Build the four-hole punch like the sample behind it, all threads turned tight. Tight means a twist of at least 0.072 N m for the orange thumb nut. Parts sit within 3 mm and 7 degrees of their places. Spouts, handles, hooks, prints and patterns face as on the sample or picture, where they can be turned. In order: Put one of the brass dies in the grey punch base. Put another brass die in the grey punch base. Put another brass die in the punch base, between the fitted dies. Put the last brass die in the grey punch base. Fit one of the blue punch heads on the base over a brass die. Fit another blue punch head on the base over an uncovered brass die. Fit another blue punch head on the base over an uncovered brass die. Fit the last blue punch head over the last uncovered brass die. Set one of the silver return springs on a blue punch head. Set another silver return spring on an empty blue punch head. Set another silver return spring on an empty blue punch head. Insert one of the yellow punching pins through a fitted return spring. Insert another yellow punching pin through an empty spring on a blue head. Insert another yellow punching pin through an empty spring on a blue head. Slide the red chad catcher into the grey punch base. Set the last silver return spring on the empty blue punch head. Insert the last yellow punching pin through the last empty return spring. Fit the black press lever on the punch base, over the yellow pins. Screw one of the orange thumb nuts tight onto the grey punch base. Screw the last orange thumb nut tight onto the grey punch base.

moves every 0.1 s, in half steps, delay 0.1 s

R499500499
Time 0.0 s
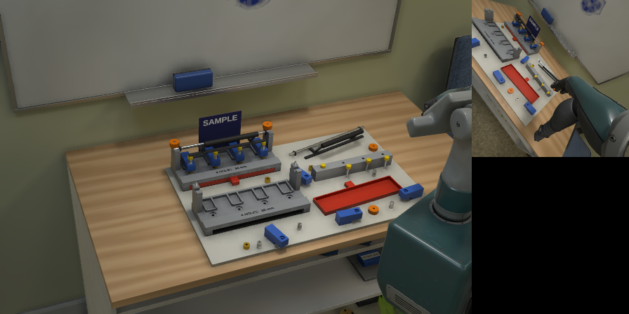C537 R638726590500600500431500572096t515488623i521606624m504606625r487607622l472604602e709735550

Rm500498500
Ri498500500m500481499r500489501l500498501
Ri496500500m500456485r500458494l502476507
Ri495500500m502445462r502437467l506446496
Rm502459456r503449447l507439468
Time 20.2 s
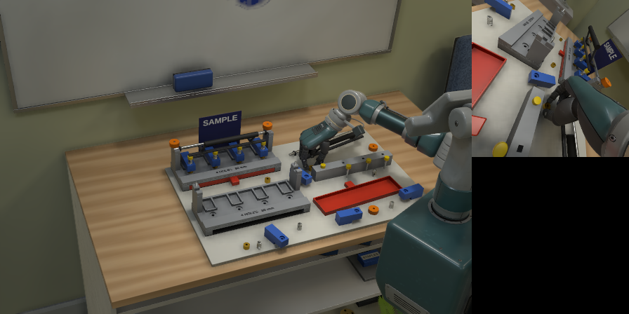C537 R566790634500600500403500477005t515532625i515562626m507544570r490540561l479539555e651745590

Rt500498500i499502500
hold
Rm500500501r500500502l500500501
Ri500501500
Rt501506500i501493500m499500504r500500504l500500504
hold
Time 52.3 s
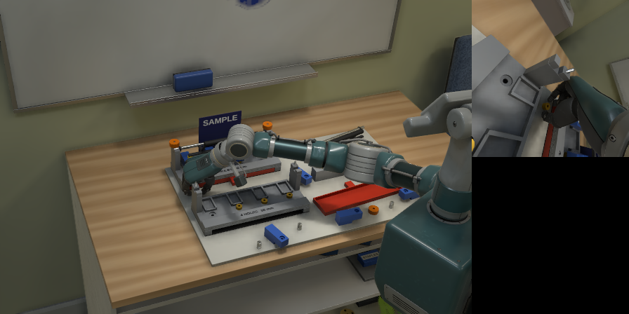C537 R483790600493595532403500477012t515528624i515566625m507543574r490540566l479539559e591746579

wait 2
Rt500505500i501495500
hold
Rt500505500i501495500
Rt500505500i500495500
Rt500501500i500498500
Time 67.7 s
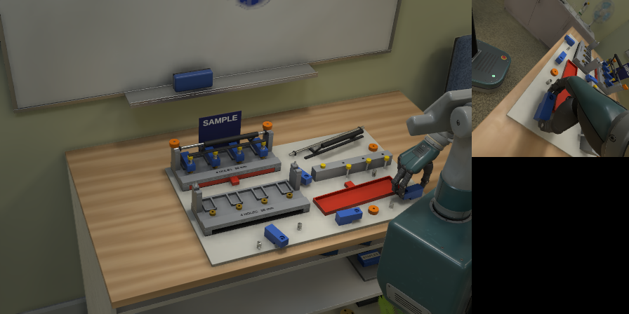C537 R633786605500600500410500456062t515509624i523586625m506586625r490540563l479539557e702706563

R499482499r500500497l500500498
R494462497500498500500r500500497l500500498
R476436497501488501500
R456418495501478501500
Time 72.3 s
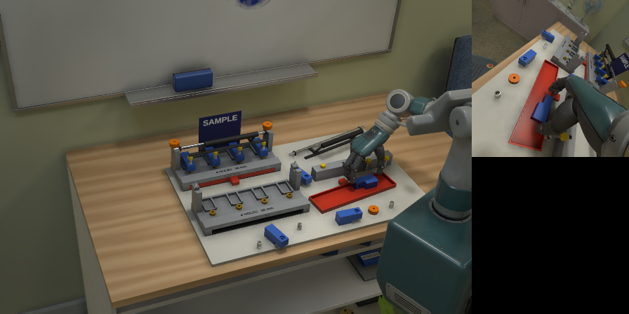C537 R602784617504599489408500461078t515500625i524593625m506593625r490540566l478539559e682728582

R500514497
R500508497
R500504497
hold
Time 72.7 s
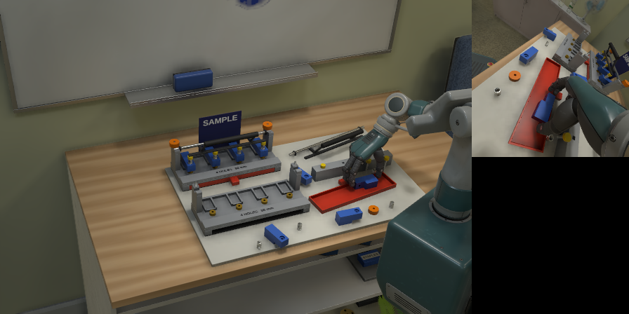C537 R602787617505599489408500460078t515500625i524593625m507593625r490540566l478539559e681729582

R500504497499500499500
Rm499501501
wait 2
Rt500504500i500494500m500495501
R503504497
Ri500494500m500495500
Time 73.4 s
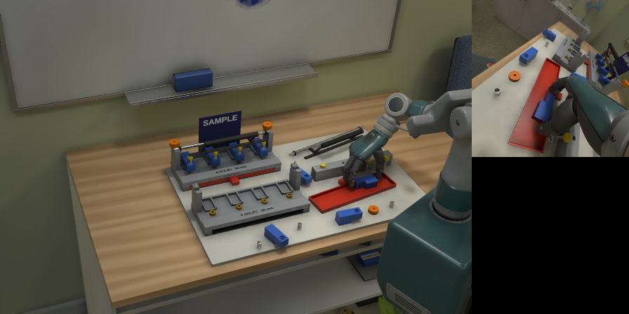C537 R602787617504599489408499460076t515501625i524592625m507592625r490540566l478539559e681729582

Rt500504500i500494500m500495500
Rt500504500i500494500
Ri500494501m500495501
Rt500499500i500500501m499495501
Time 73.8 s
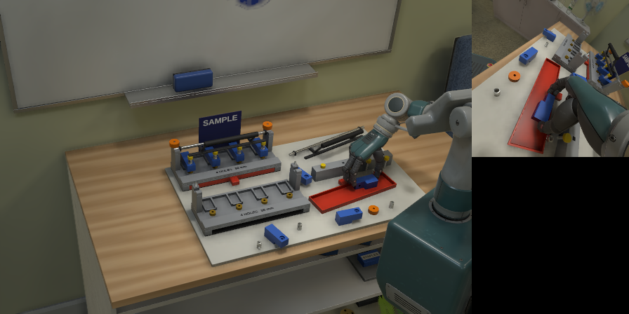C537 R602787617504599489408499460067t515505625i524585625m507589625r490540566l478539559e681729582

Rm499495501
Ri500501499m499495500
Ri500502499
Rm500495500
Rm500495500
hold
Rm500495501
Rt500503500i499497500m500499500
Rt500511500i499494500m500495500r500500498l501500499
Rt501519499i499490500m499492499r500500497l501501497
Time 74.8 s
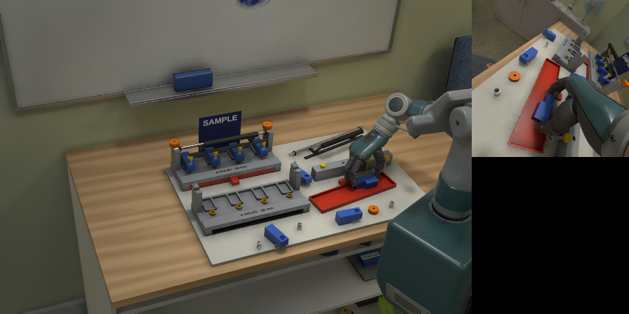C537 R602787617504599489408499460066t515505625i524587625m507585625r490540566l478539559e681729582

Rt501520499i499490500m499489499
Rt501520498i499488499m499487498r500500497l501500497
Rr500500497l500500498
Rl500500498
Rm500489499r500500497l500501498
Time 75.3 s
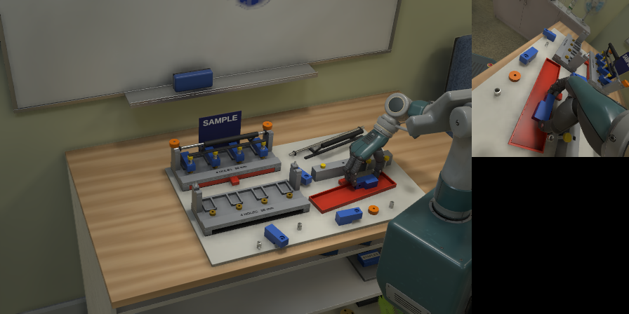C537 R602787617504599489408499460062t515507624i523584625m506584624r490540561l479540555e681729582

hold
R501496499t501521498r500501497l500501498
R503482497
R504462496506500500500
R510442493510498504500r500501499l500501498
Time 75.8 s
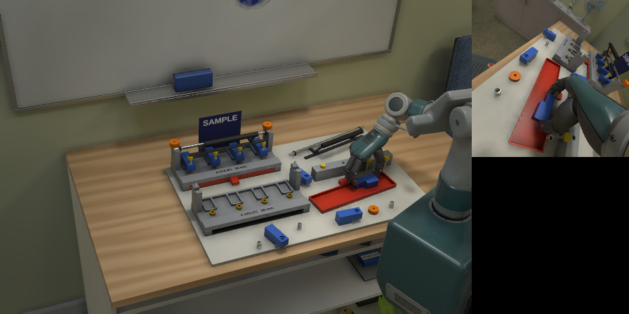C537 R602786617505599488408500460061t515507624i523584625m506584625r490541558l478541552e681729582

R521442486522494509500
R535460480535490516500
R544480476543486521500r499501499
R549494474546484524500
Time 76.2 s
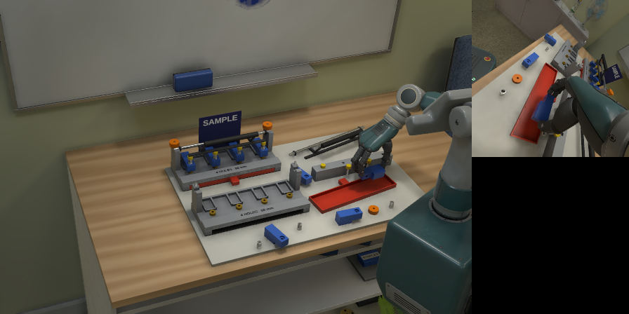C537 R606776615498600504410500457061t515507624i523584625m506584625r490542557l478542551e690719576

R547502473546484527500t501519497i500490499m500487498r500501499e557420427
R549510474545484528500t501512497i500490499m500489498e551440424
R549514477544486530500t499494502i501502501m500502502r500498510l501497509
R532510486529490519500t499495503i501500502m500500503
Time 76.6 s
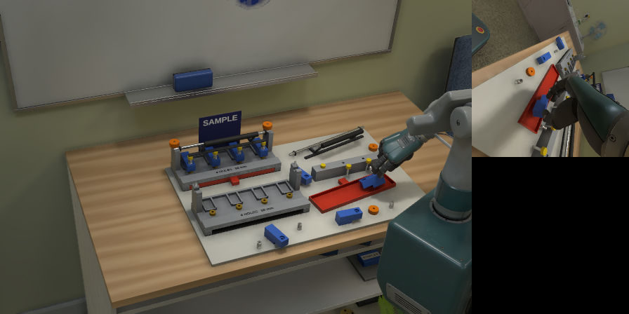C537 R616776611478591535416500446022t516532622i523569624m506568623r490543556l478542550e703703561

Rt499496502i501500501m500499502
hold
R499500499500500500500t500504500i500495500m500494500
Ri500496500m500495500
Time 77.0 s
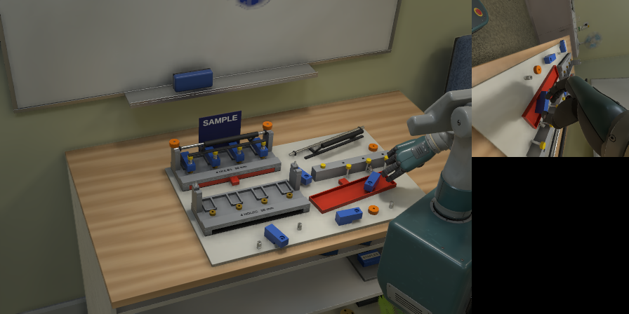C537 R620777610468583545418500443025t515527624i524568625m506567625r490540566l479539559e707701555

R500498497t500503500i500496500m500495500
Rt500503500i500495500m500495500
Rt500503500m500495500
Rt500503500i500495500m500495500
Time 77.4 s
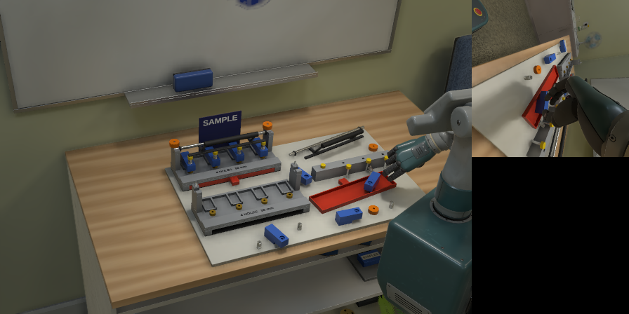C537 R620777610468583546418500443016t515531624i524563625m506561625r490540566l479539559e707701554

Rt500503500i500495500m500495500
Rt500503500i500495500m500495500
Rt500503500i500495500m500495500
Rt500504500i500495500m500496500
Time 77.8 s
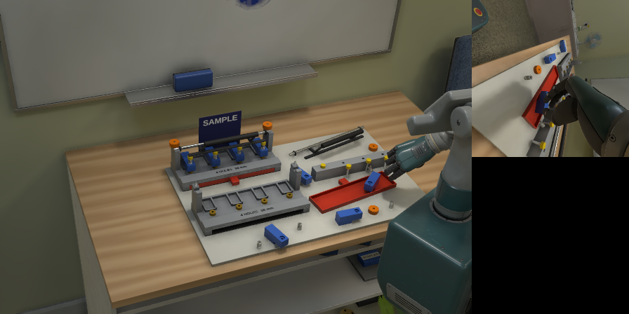C537 R620777610468583545418500443006t515535624i524557625m506555626r490540566l479539559e707701554

Rt499499500i500502500m500506500
R493498502496496496500t499492501i500511500m500513500
R487498505488490492500t500486500i500517500m500518500
R476496511480480484500t500483500i500519500m500518500
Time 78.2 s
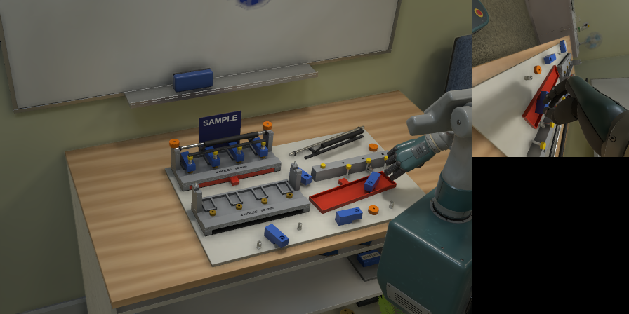C537 R619777610469584544418500442008t515535624i524557625m506558625r490540566l479539559e707701555

R467496515471470476500t500482500i500518500m500518500
R461496518468466467500t500482500i500518500m500518500
R460498517468466464500t500482500i500518500m500518500
R459502514470468464500t500486500i500513500m500513500
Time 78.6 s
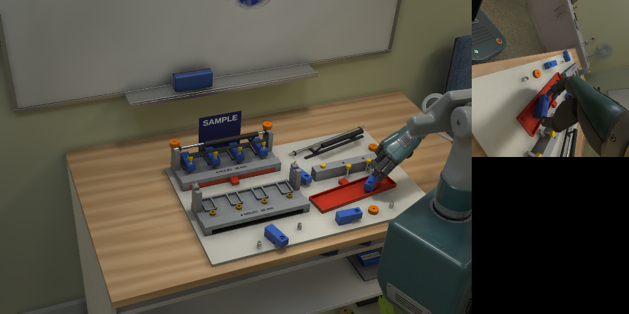C537 R614777612477595522431500427053t515513625i524581626m506581626r490540566l479539559e697712570

R462506511476470467500
R475510507485476475500
R487514502492486485500
R497512497
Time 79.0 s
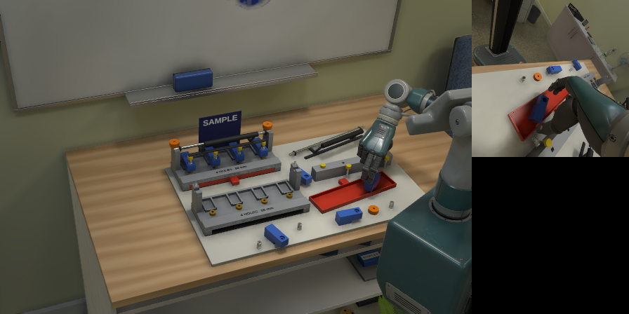C537 R607778615497600501448500414079t515500625i524594626m506594626r490540566l479539559e678727584

R500506497
R500502497
hold
hold
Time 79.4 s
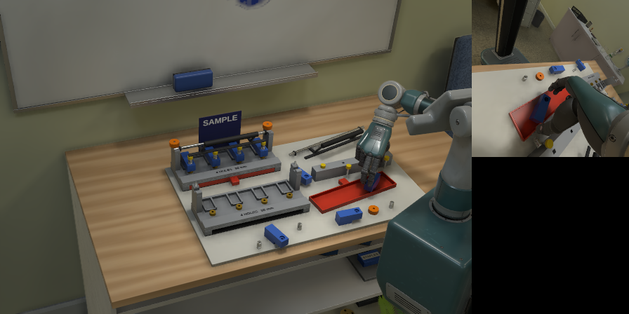C537 R607780615500600500450500413079t515499625i524594626m506594626r490540566l479539559e676729585

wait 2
R500506497
R501514496499500499500
R501520496
R503520497
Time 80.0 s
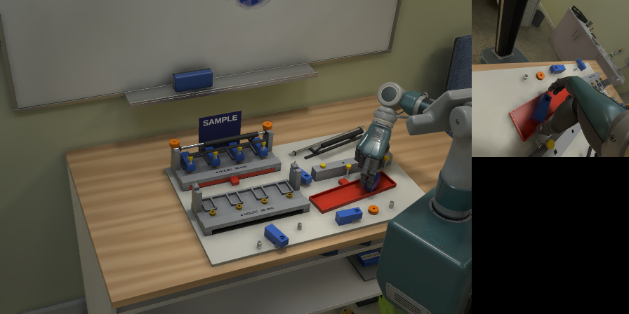C537 R607781615500600500450500413079t515499625i524594626m506594626r490540566l479539559e676729585

R501518499
R500514497
R500508497
R500502497
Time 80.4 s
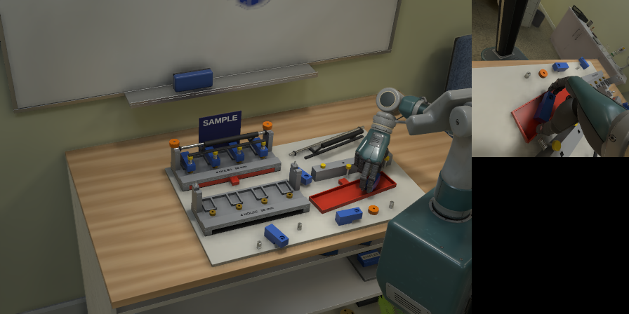C537 R607786615500600499450500413079t515499625i524594626m506594626r490540566l479539559e675731585

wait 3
Rt500503500i500496500m500495500
hold
Rt500503500
Rt500503500i500496500m500495500
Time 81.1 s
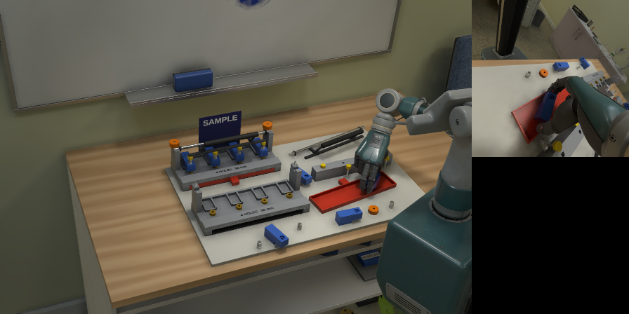C537 R607786615500600499450500413074t515502625i524591626m506590626r490540566l479539559e676731585

Rt500503500m500495500
Rt500503500i500497500m500495500
Rt500503500i500496500m500500499
Rt500503500i500496500
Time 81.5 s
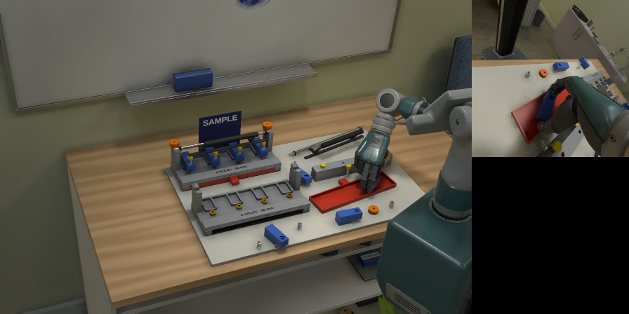C537 R607786615500600499450500413067t515505625i524587626m506586626r490540566l479539559e676731585

Rt500499500i500496500m500501500
Rt500502500i500499500m500497500
Rt500508500i499497500m500494500r500500498l500501498
Rt501515500i499495500m500492499r500500497l501500497
Ri499494500l501500497
Rt501515499i500493499m500492499r500500497l501501497
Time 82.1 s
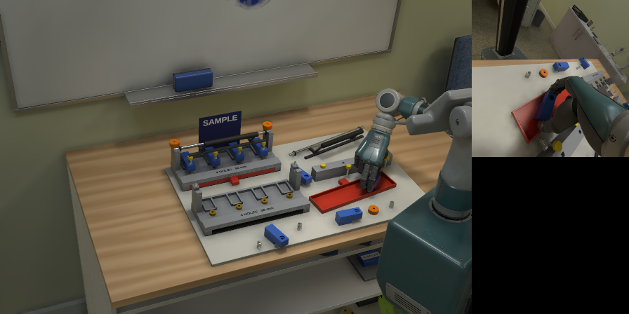C537 R607786615500600499450500413063t515507625i524585626m506584625r490541564l479539557e676731585

Rr500500497l501500498
Rl500500498
Rr500501497l500500498
R500496497
R500490497r500501497l500501498
R500484497
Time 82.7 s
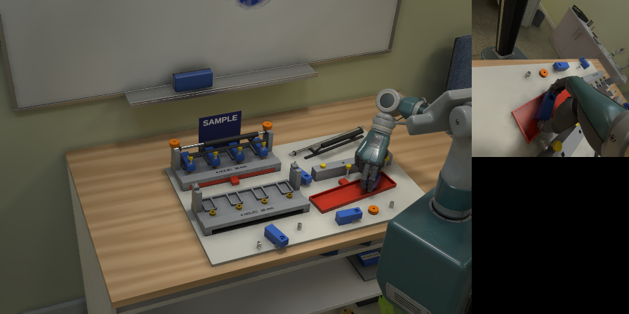C537 R607786615500600499450500413062t515507625i524584625m506584625r490541559l479540553e676731585

R500478497
R500476497r500501498l500501499
R500476497
R500482497
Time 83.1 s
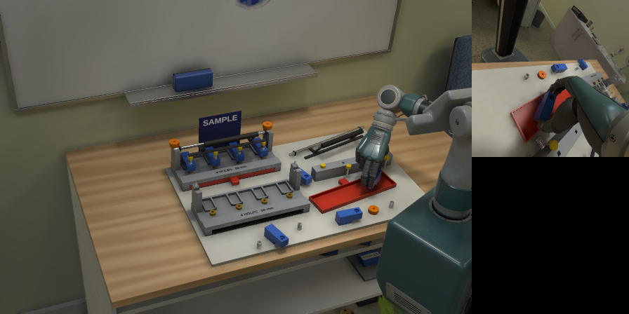C537 R607783615500600499450500413062t515507625i524584625m506584625r490542557l478541552e676730585

hold
R500494497
hold
hold
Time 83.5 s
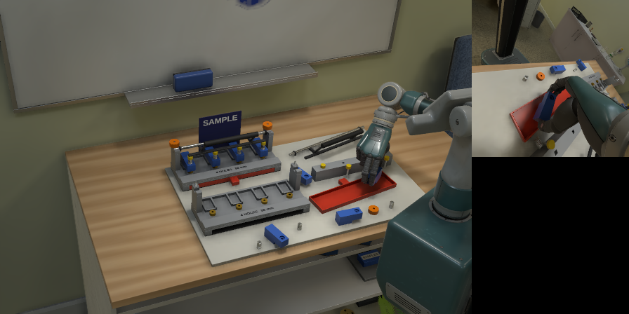C537 R607781615500600499450500413062t515507625i524584625m506584625r490542556l478541551e676729585

R486490495501494501500
R470480491501488501500
R447466484503478503500
R427454479502470504500e440504526
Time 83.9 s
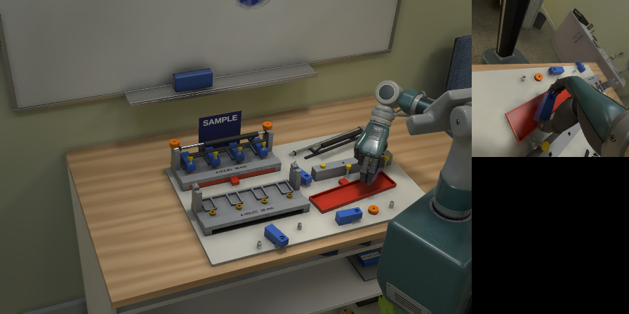C537 R604779614500600500454500411062t515507625i524584625m506584625r490542556l478541551e674730586

R416446476502464504500
R411444478503462506500
R410444476502462507500
R411442475502462507500e405486523
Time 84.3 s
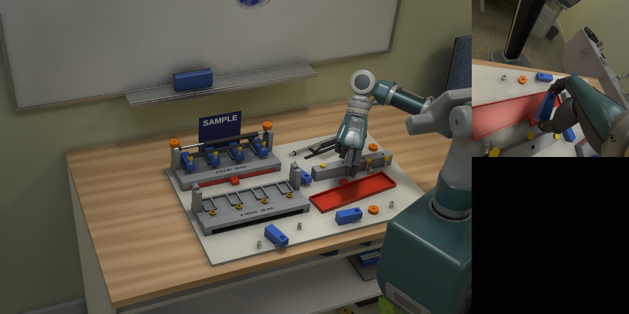C537 R587769610496600501477500403062t515507625i524584625m506584625r490542556l478541551e658731592

R411442475500462506500e406464519
R411444475500462506500e407442515
R411446475500462506500e405434508
R413452476500464506500e401436501
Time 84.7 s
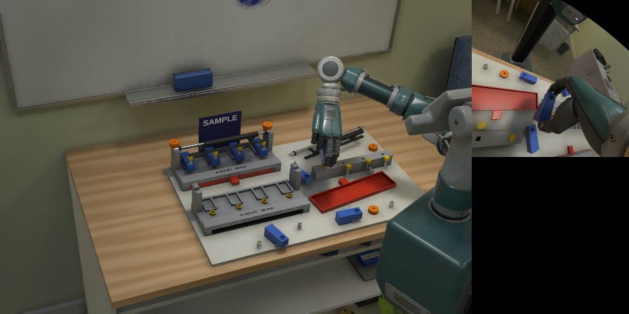C537 R568757606491600499505500400062t515507625i524584625m506584625r490542556l478541551e638724597

R421478479500466506500
R433510481500470506500
R450550486499478504500e443492491
R466576490500486503500e461504492
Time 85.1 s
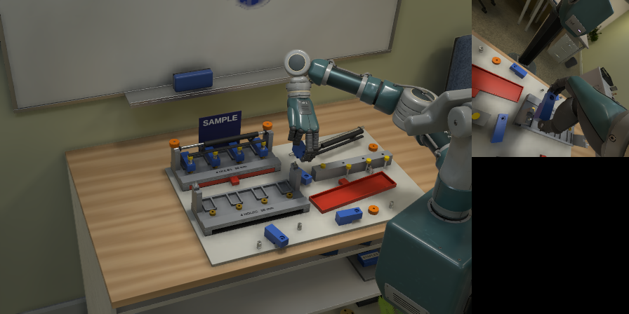C537 R551753601488599496530500405062t515507625i524584625m506584625r490542556l478541551e618716596

R481588494501492501500e473528494
R491590495501496501500e486542495
R496566496e493530496
R501538496
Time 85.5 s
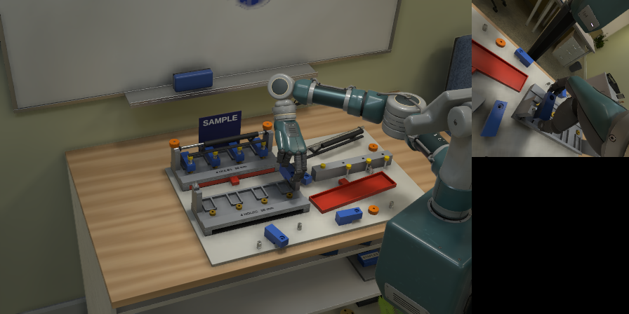C537 R546771600487599495537500407062t515507625i524584625m506584625r490542556l478541551e613720594

R501516496
R501506496
R500500497
Rt499514499r500501500
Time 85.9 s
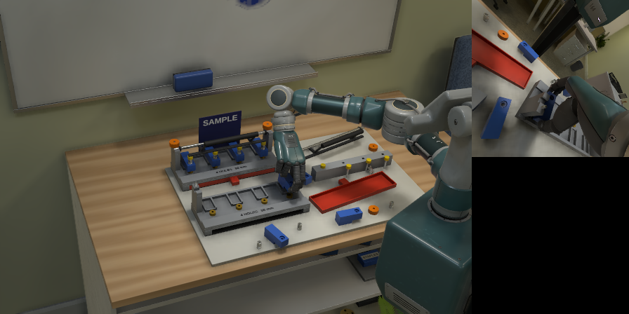C537 R546777600487599495537500407062t515507625i524584625m506584625r490542556l478541551e613723594

hold
hold
hold
hold
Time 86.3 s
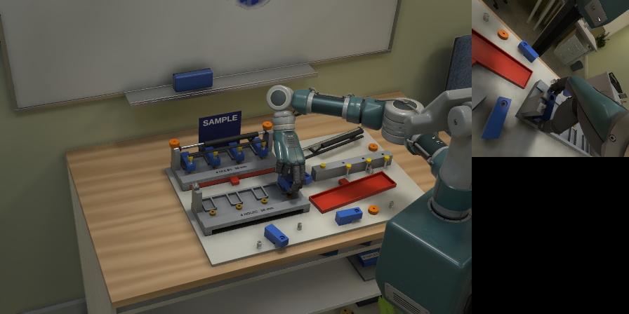C537 R546777600487599495537500407062t514507624i524584625m506584625r490543556l478541551e613723594

hold
R501498496499500501500
R503500494497502503500
R503504494
R501504496
R501502499
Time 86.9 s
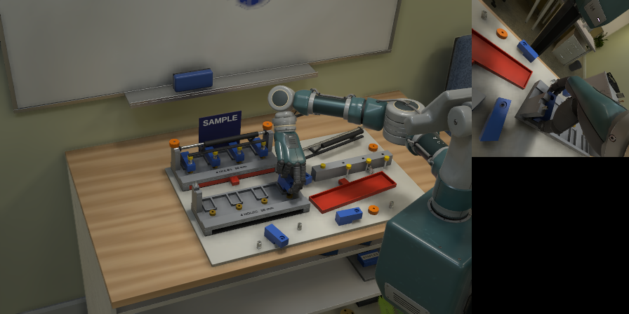C537 R546778600486599494536500407062t514507624i524584625m506584625r490543556l478541551e614724594

R501500501
R500500500504500493500t501514499i499494500
R496502496505500486500
R493506493508500483500
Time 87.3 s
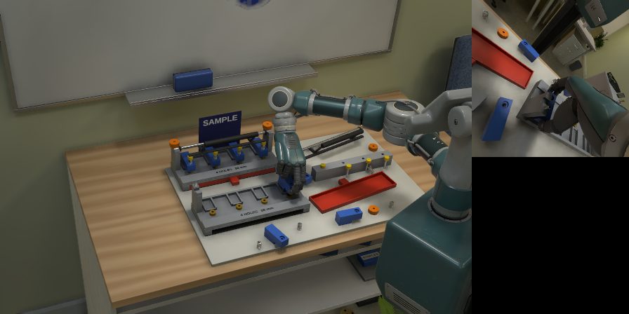C537 R546778600486599494537500407062t514507624i524584625m506584625r490543556l478541551e613724594

R494508495506500484500
R497504494504500490500
R497502494
R500500497501500499500
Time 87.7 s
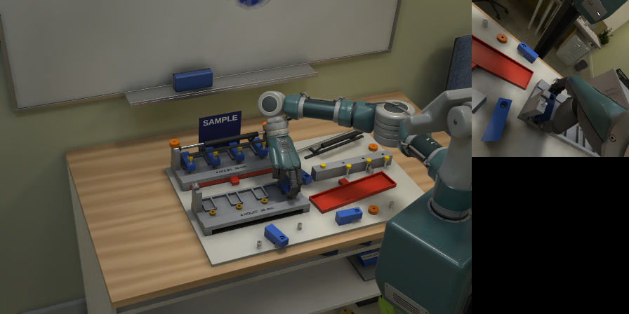C537 R545780600498600499537499407062t515507624i524584625m506584625r490543556l478541551e607724592

hold
hold
hold
Rt500507500i500497500m500496499
Rt500499500i500499500m500499500
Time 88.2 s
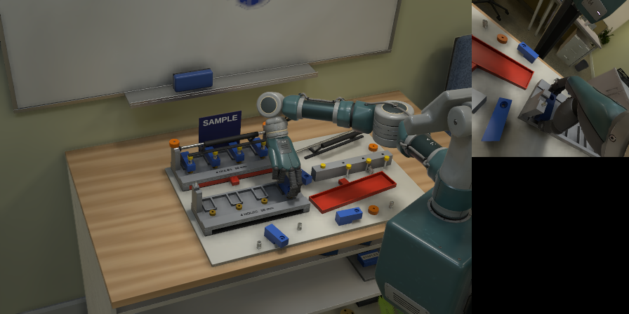C537 R545781600499600499536499407062t515507624i524584625m506584625r490543556l478541551e606724592

Ri500501500m500501500
R500494497t500499500i500502500m500502500
R500486497t500499500i500503500m500503500
R500474494t500498500i500503500m500503500
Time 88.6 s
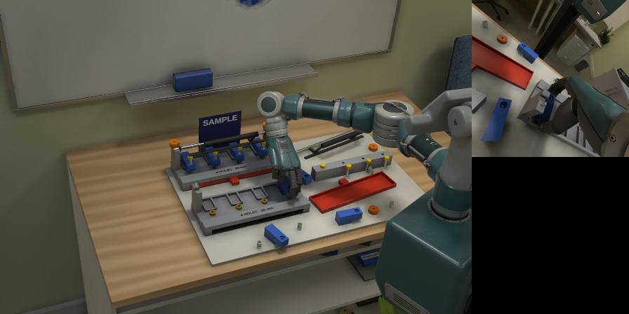C537 R545780600499600499537500407066t515505624i524586625m506586625r490543556l478541551e606724592

R498460482500496500500t500493500i500508500m500508500r500498503l500499501
R494454465500494500500t500494500r500497504l501498505e497474503
R486468438501488499500t500497500r500498506
R481486417501484499500i500501500r500499505l500499503
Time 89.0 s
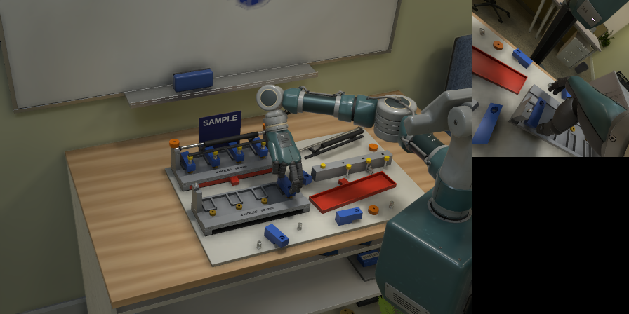C537 R544772595499600499539500408080t515499624i524594625m506594625r490541560l479540554e607720592

R479504405500482500500r500500504l500500502
R481512403500482500500r500500503l500500502
R481518403500482500500
R478520406500484500500r500500502l500500502e463510484
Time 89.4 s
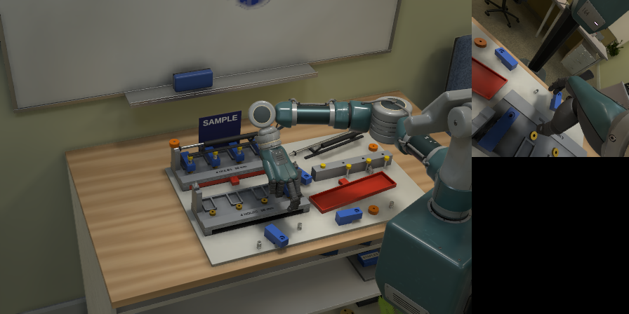C537 R540773575499600500552500414080t515499624i524594625m506594625r490540565l478539557e604721591

R480522413500484500500e464510483
R484524426500486500500e464514483
R493524452499492499500l501500501e478516488
R498518476500496500500
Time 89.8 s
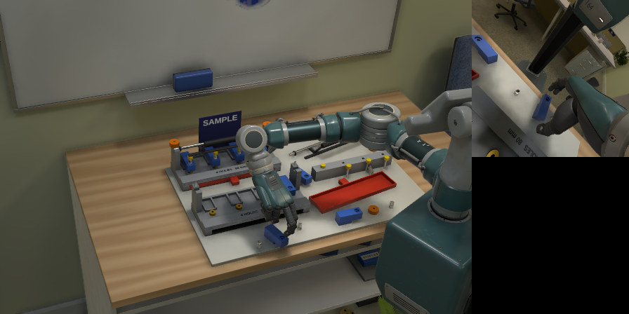C537 R536778560500600500560500420080t515500624i524594625m506594625r490540566l478539559e597723588

R500512492
R500506497500500500500
R499502499
hold
